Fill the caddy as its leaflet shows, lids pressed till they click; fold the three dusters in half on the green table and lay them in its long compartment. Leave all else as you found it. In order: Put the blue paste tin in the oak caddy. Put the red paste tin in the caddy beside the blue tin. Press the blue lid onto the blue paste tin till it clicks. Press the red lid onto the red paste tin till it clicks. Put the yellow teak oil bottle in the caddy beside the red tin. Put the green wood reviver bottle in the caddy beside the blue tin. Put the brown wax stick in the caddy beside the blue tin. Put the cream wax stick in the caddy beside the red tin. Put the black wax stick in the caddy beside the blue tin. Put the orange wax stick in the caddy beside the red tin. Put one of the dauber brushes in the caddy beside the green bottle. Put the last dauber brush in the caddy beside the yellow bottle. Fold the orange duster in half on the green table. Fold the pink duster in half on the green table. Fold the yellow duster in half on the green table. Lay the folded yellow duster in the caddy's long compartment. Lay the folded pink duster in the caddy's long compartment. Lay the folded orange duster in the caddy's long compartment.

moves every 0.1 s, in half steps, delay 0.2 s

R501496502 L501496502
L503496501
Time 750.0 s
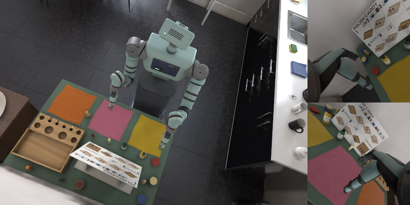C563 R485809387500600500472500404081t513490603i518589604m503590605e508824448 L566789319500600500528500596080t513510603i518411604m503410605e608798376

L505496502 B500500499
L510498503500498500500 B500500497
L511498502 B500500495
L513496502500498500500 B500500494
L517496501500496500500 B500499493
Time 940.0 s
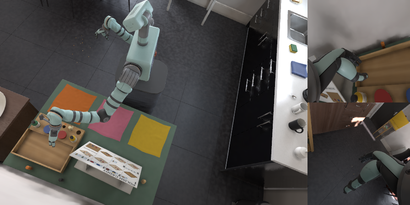C563 R446825542515599497403516519081t513490603i518589604m503590605e519824541 L401808317479598498490500600034t513484604i517437605m503437605e472801359

L535494490499498498500 B512500496
L537496490 B513500496
L534498488500498500500 B514500496
L536498488e526508491 B514500496
L539498489500498500500e528508490 B514500496
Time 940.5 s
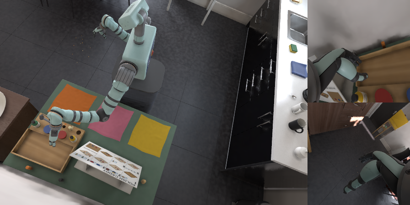C563 R441825544515599497403516520081t513490603i518589604m503590605e514824543 L402808317479598498490500600034t513484604i517437605m503437605e470804361

L542496488500498500500 B515500496
L542496488500498500500 B516500495
L540496488 B516500495
L542496488499498498500 B516500496
L545496484499496498500 B516499496
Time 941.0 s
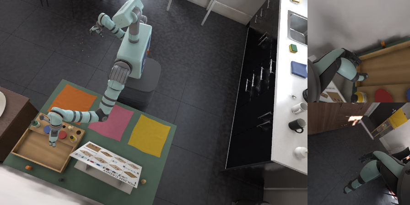C563 R434825547515599497404516522081t513490603i518589604m503590605e507824545 L401808317478598498491500600034t513484604i517437605m503437605e468806362

L545496484e532506493 B516499495
L544496487500498500500e533504493 B516500495
L546496486e532506495 B517500495
L545498484500498500500e531506498 B517500495
L544498485e531506498 B517500495
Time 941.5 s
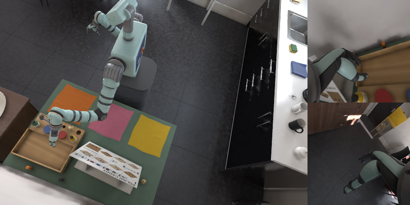C563 R428825551515599496404516523081t513490603i518589604m503590605e500824547 L402808317479598498490500600034t513484604i517437605m503437605e466809364

L544496487500498500500e531504498 B517500495
L546496486500496500500e531504498 B517500495
L548496486 B517500495
L546496486 B517499495
L546496486500498500500 B517499495
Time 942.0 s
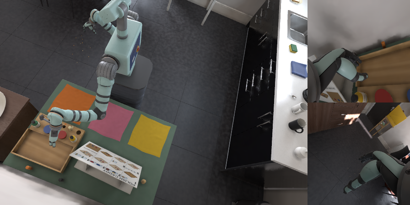C563 R419825555515599496405516525081t513490603i518589604m503590605e492824549 L402808317479598498490500599034t513484604i517437605m503437605e463810366

L546496486 B517500495
L544496487499498498500e535498497 B516500495
L544498485499496498500 B516500495
L544496485 B516500496
L542496486500498500500 B516500496
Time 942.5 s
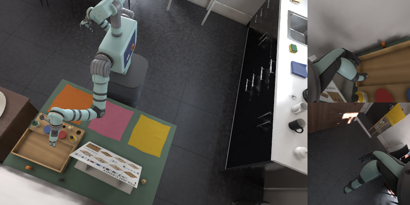C563 R412825559515599496405516527081t513490603i518589604m503590605e485824552 L402808317479598498490500600034t513484604i517437605m503437605e462811369

L542496488 B516500495
L540496488500498500500 B515500495
L539496489 B514500496
L539496489500498500500e531496498 B514499496
L539498489 B514499496
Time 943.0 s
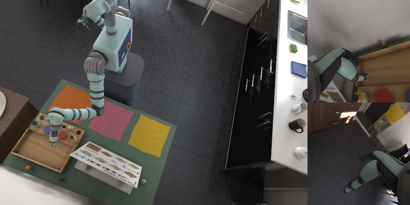C563 R405825563515599496406516529081t513490603i518589604m503590605e478824554 L402808317479598498490500600034t513484604i517437605m503437605e460811372

L537496490500498500500 B513500496
L534496488 B513500496
L532498489 B512500497
L529496492500498500500 B511500497
L529496492 B511500497
